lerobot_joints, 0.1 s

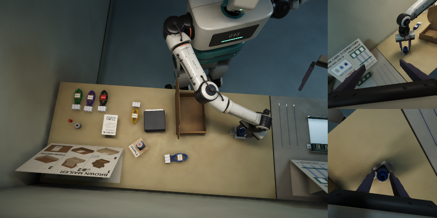R joints 81 -9 -104 47 -88 75 -62, 526 56 54, 0 0 -100, 88 48 0, 54. L joints 48 105 -46 124 -66 37 -37, 461 342 319, 65 -42 -64, -69 -68 -26, 128. Torso joints 398. Base. Camera 601 -433 1256, -25 7 -96, 25 97 1
{"right_j1.pos": 81.0, "right_j2.pos": -8.8, "right_j3.pos": -103.8, "right_j4.pos": 46.7, "right_j5.pos": -87.9, "right_j6.pos": 74.8, "right_j7.pos": -62.4, "right_grip.pos": 42, "left_j1.pos": 47.5, "left_j2.pos": 105.5, "left_j3.pos": -45.9, "left_j4.pos": 123.7, "left_j5.pos": -66.4, "left_j6.pos": 37.3, "left_j7.pos": -37.4, "left_grip.pos": 100, "t1.pos": 398.3, "forward.pos": 0.0, "left.pos": 0.0, "turn_left.pos": 0.0}

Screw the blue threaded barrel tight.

{"right_j1.pos": 80.8, "right_j2.pos": -8.8, "right_j3.pos": -103.5, "right_j4.pos": 46.6, "right_j5.pos": -88.2, "right_j6.pos": 75.0, "right_j7.pos": -87.7, "right_grip.pos": 42, "left_j1.pos": 47.5, "left_j2.pos": 105.5, "left_j3.pos": -45.9, "left_j4.pos": 123.7, "left_j5.pos": -66.5, "left_j6.pos": 37.4, "left_j7.pos": -37.4, "left_grip.pos": 100, "t1.pos": 398.3, "forward.pos": 0.1, "left.pos": -0.1, "turn_left.pos": 0.0}
